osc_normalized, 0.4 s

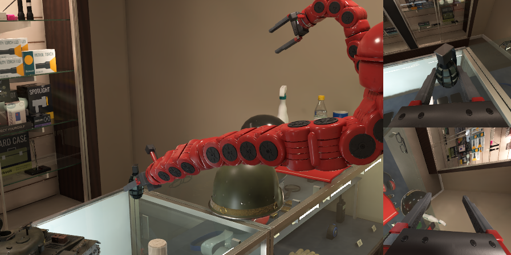R 732 -424 1486, 86 -7 -51, 47 -28 84, 80. L 906 183 1039, 85 -17 -50, -19 -98 0, 49. Camera -171 1182 1577, 62 -75 -23, -77 -63 -2

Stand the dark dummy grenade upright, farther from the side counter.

[0.001, 0.004, 0.000, 0.000, 0.000, 0.000, -1.00, -0.001, 0.049, -0.158, -0.005, -0.001, 0.012, -0.85]
